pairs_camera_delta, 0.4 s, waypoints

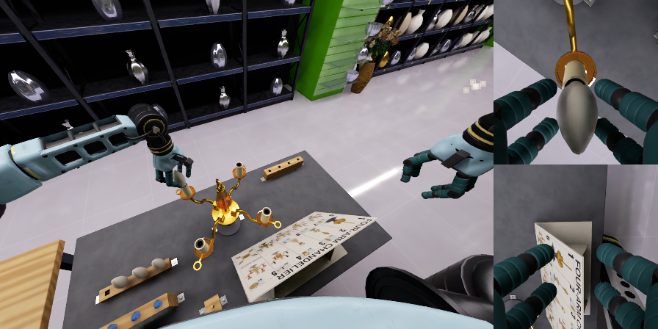R 423 44 402, 0 64 77, 44 69 -58, 33, tips 18 -25 131, 19 24 131, -19 24 131, -19 -24 131. L -226 43 557, 1 65 76, -43 69 -58, 28, tips 19 22 131, 19 -22 131, -19 -22 131, -19 23 131. Base. Head -10 50. Camera 737, 0 -64 -77

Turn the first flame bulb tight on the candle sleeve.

R: position x=+0 y=+0 z=+0 rotation rx=+0.0 ry=+0.1 rz=-0.1 grip=+1 thumb thumb_x=+0 thumb_y=+0 thumb_z=+0 index index_x=+0 index_y=+1 index_z=+0 middle middle_x=+0 middle_y=+0 middle_z=+0 ring ring_x=+0 ring_y=+1 ring_z=+0 | L: position x=+0 y=+0 z=+0 rotation rx=-0.8 ry=-34.8 rz=-40.7 grip=-1 thumb thumb_x=+0 thumb_y=+0 thumb_z=+0 index index_x=+0 index_y=-1 index_z=+0 middle middle_x=+0 middle_y=+0 middle_z=+0 ring ring_x=+0 ring_y=+0 ring_z=+0 | base forward=+0 left=+0 turn_left=+0.0
